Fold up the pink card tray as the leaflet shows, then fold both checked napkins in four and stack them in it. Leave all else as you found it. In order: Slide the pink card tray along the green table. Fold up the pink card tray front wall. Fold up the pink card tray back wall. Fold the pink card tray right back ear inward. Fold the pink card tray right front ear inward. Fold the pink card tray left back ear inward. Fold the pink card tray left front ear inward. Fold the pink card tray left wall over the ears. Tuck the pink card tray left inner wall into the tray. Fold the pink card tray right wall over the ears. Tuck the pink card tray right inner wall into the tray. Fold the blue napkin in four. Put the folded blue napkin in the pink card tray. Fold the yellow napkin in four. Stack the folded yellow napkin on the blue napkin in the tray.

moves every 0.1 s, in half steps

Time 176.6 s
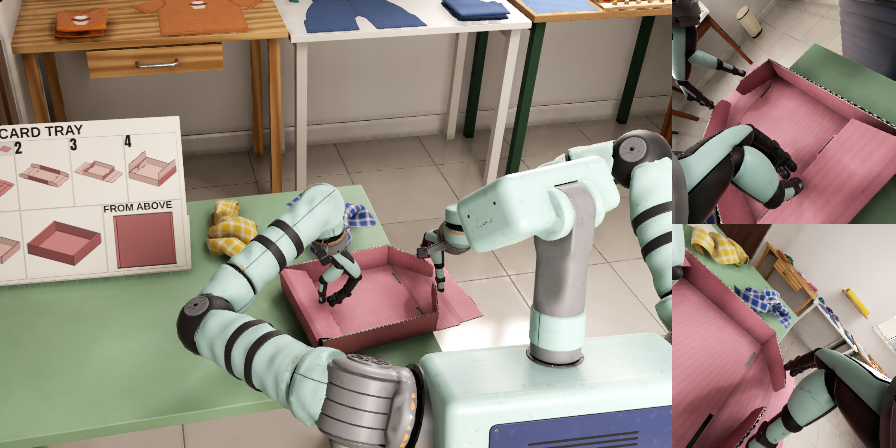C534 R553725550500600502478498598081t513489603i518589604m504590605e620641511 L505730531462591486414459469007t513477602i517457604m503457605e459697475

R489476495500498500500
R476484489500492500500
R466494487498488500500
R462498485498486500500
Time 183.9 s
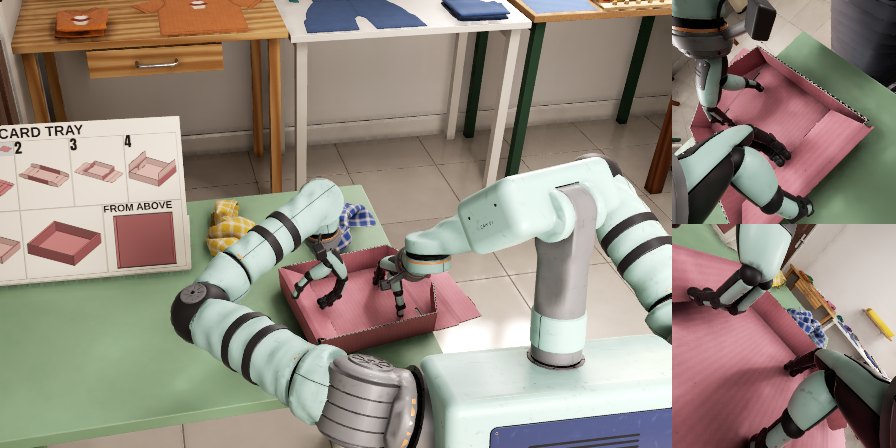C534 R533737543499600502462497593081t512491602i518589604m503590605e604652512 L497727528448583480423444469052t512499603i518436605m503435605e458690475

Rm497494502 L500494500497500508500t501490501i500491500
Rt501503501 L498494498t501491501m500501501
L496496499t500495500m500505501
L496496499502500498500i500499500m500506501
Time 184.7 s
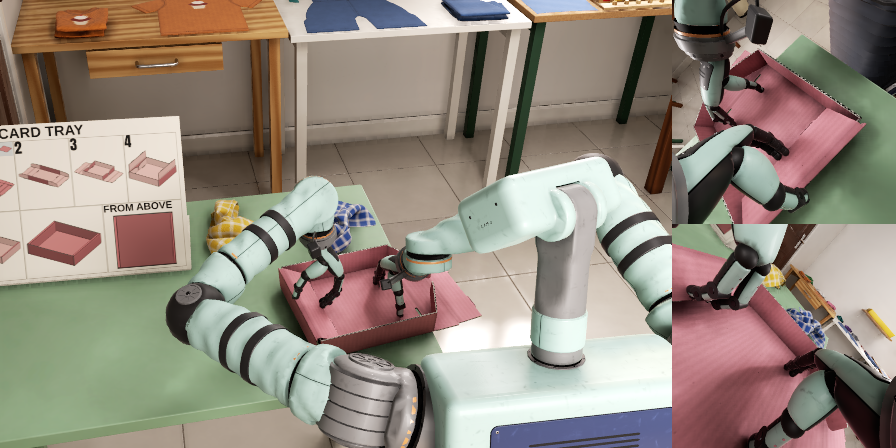C534 R533737543499600502462497592081t513491603i518589604m504590605e605652512 L496726527452586481420449469048t513489604i517431605m503425606e456690473

Rt501503500m497495502 L487504496511500474500i500502500m501516498
L487504496512498472500m501517497
L489506495512498472500m501518497
L489508495510500472500m500518496
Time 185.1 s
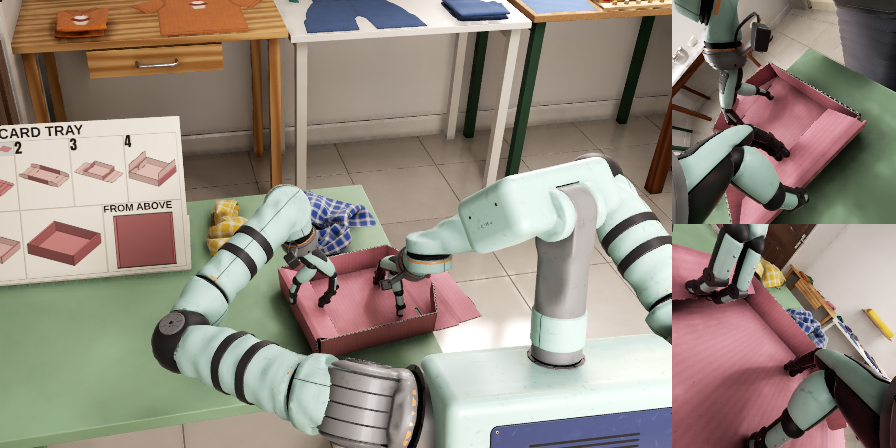C534 R533737543499600502462497592081t513492603i518589604m504590605e605652512 L495727527473596489411470465045t513488604i517434605m503427606e452697464

L489508495511500474500m500519496
L490510497513500474500m501519495
Rm496494501 L492512497512500472500
L492514497512500472500
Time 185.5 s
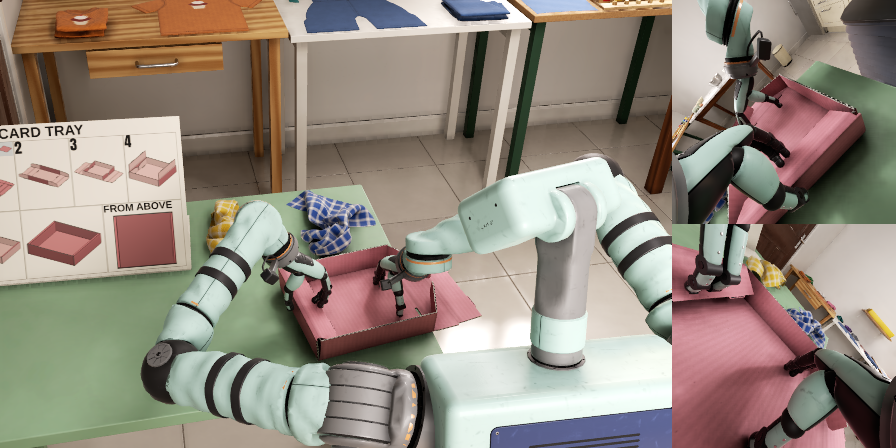C534 R533737543499600502462497592081t513492602i518589604m504590605e605652512 L494729526494600498407494463039t513488604i517433605m504440603e449704456

L494514497510500472500m500505499
R506514499 L494510499506500483500m500504500
L498506500501500494500m500502501
L500504500m500501501
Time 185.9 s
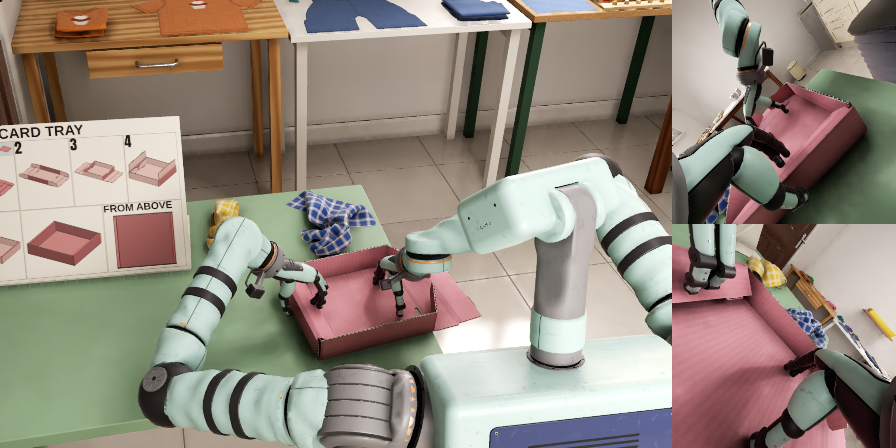C534 R533737543499600502462498592081t513492602i518589604m503590605e605652512 L493730526509600504407509464039t513488604i517433605m504440603e449709452

Lm499499501
Lm499498501
Rm497493502 Lm499497501
Lm500497501
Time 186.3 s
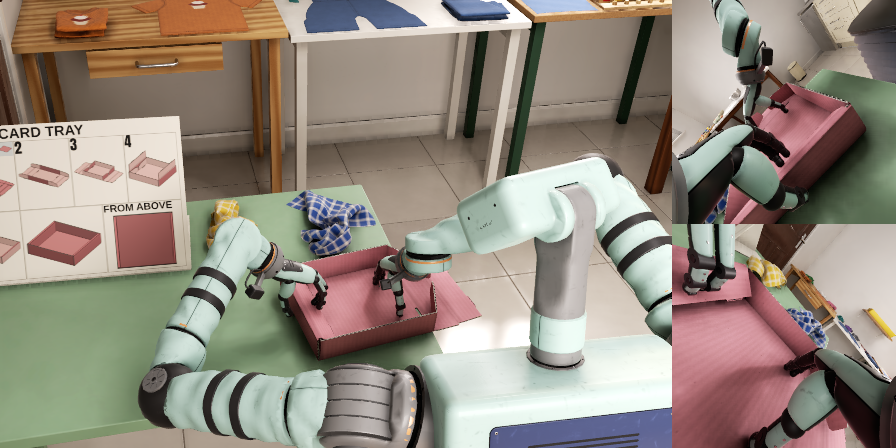C534 R533737543499600502462498592081t513492602i518589604m503590605e605652512 L493730526509600503407509463040t513488604i517433605m503437604e449709452

Rt502501501 Lm500497501
Lm500498501
Lm500498501
hold
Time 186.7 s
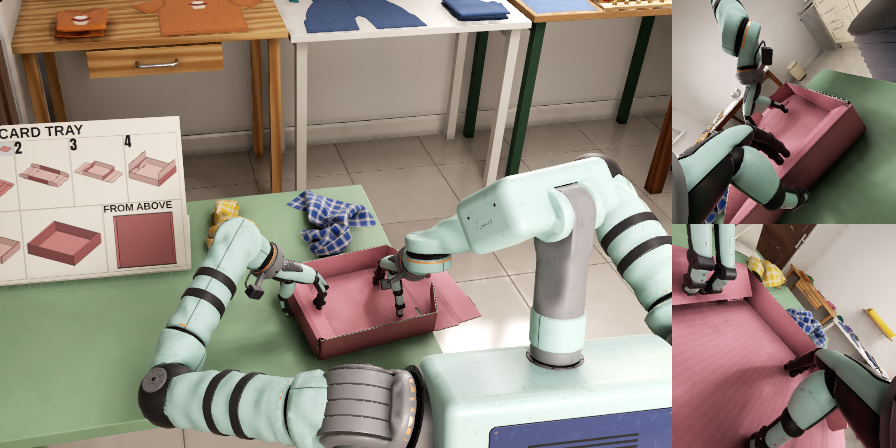C534 R533737543499600502462498592081t513492603i518589604m503590605e605652512 L493730526508600503407509463042t513488604i517433605m503434605e449709452

Rt502502500
hold
Lm501500500
hold
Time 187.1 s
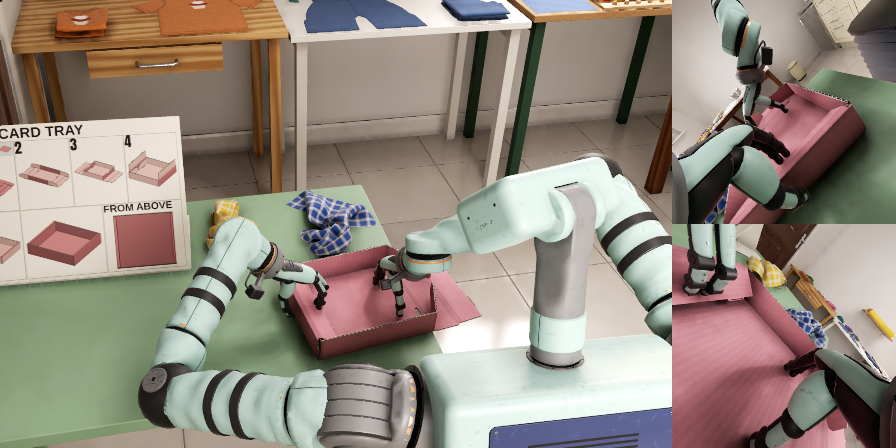C534 R533737543499600502462498592081t513492603i518589604m503590605e605652512 L493730526508600503407509463043t513488604i517433605m503433606e449709452

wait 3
Rt503501500m498493502
Li501500500
Lm500501499
hold
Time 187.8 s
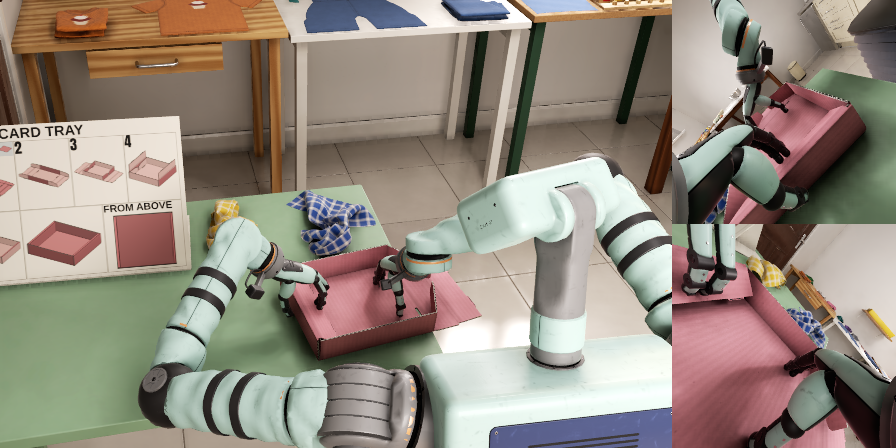C534 R533737543499600502462497592081t513492602i518589604m504590605e605652512 L493730526508600503407509463043t513488604i518433605m504432605e449709452

Rt502502501 Lm500502499
hold
Rm497493502
Lm499502500
Li500501500
Lt500497500i499500500m500500501
L500500500500500502500t500491500
L500502500499500504500t500499500i500501500
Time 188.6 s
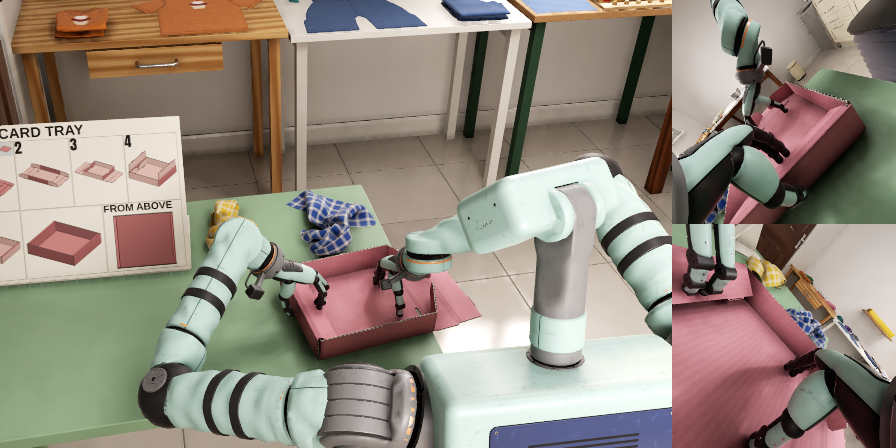C534 R533737543499600502462497592081t513492603i518589604m504590605e605652512 L493731526508600503407508464039t513483604i517433605m503432606e449709452

Lt500495499i500505499m500503499
L502504502
Lt500495499i500506499m500504499
L500502500i500505500m500504500
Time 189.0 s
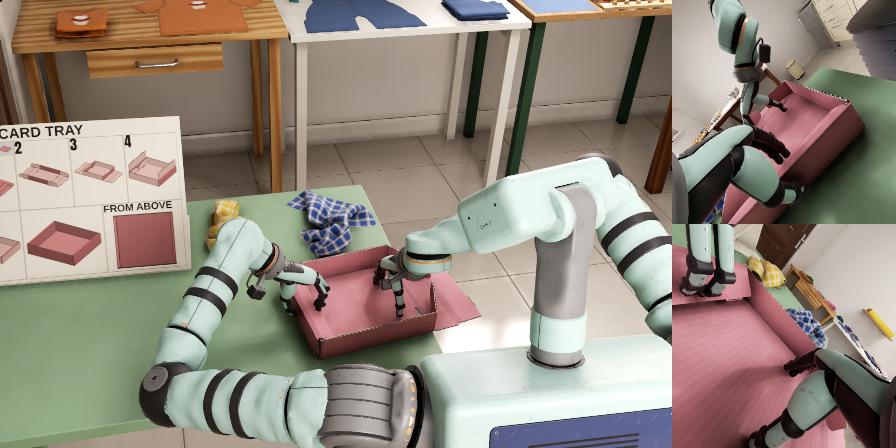C534 R533737543499600502462497592081t513492603i518589604m504590605e605652512 L493731526507600503407507464033t513480604i518435605m503433605e449709452

L498502500
L498502500
L498502500
L500502500
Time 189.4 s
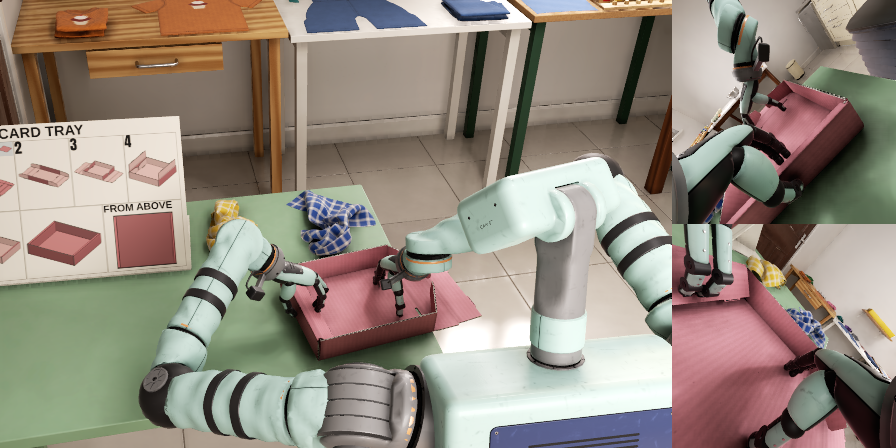C534 R533737543499600502462497592081t513492603i518589604m504590605e605652512 L493732526507600503407507464031t513479603i518436605m504435605e449709452

L500502500
hold
Rm496493501
hold
hold
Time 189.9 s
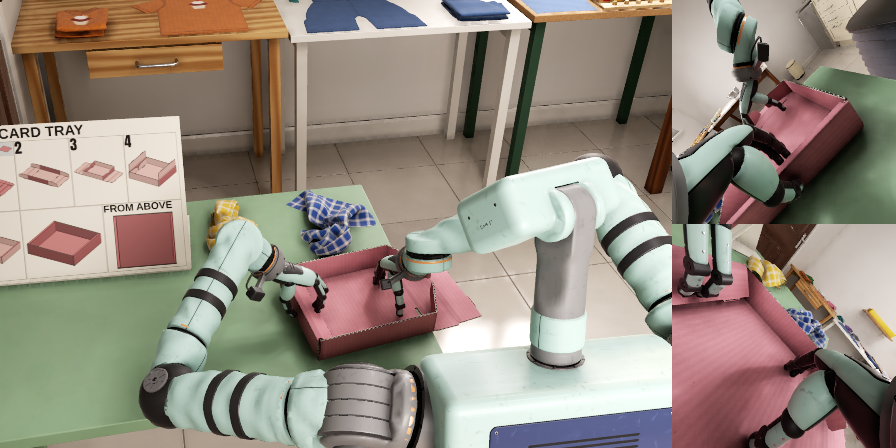C534 R533737543499600502462498592081t513492603i518589604m503590605e605652512 L493732526507600503407507464031t513479603i518436605m503435605e449709452

hold
Rm497493502
hold
hold
hold
hold
Rm498493502
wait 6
L500500500501500504500
L500500500499500504500
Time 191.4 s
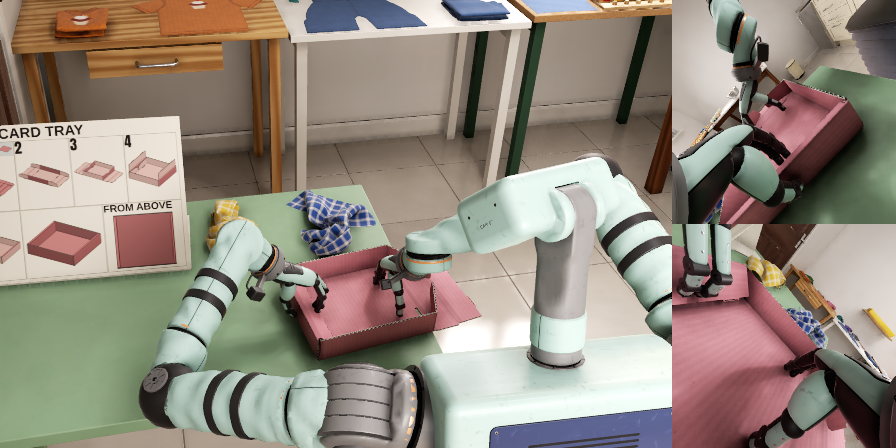C534 R533737543499600502462497592081t513492603i518589604m503590605e605652512 L493732526506600503407507464031t513479603i518436605m503435605e449709452

L500502500497498505500
L500502500499498506500
L500502500499500506500
Rt501502500 L500502500497500505500
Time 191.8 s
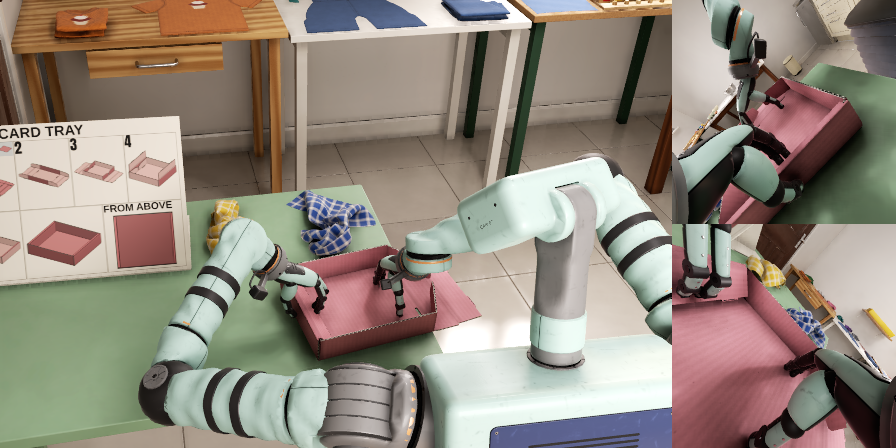C534 R533737543499600502462497592081t513492603i518589604m503590605e605652512 L493732526503600502407503463030t513479603i518437605m503435605e449708452

L500502500497500505500
L500502500499500504500
Rm498493502
hold
